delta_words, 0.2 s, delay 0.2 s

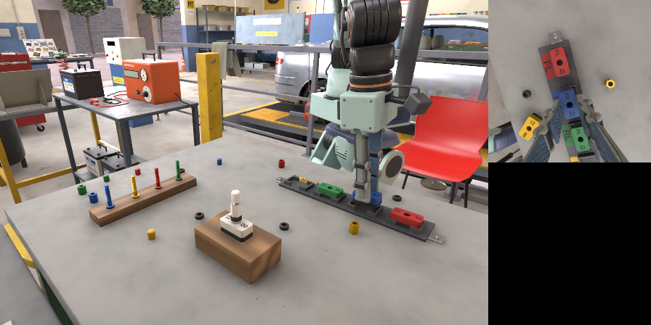R 227 266 503, 13 99 0, -68 9 -73, 25. Base. Camera 1201, 0 39 92, 100 1 0

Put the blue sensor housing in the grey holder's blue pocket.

R left 2 down 2 tipaway 0 close 25
